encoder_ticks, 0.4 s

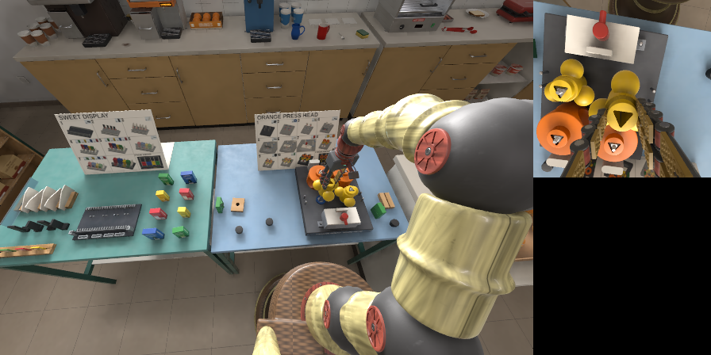R joints 5 -2 35 104 1 43 -25, 492 -38 219, 0 1 -100, -32 95 1, 40. Torso joints 252. Base. Camera 46 195 929, 53 3 -84, 6 -100 0
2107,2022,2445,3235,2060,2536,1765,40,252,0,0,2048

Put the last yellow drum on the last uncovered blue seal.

2107,2027,2452,3236,2060,2524,1765,32,252,0,0,2048
